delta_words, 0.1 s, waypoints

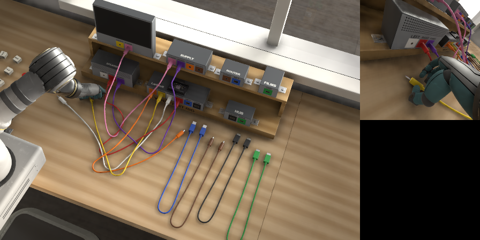R -241 1375 1009, -3 97 22, 98 -1 18, 12, tips 14 22 90, 14 58 92, 6 36 62. Base. Camera 2160, 3 83 56, 100 -4 0

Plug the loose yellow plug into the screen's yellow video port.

R left 1 down 6 near 1 cw 1 close 1t500499500i500499499m500500500 B500500500
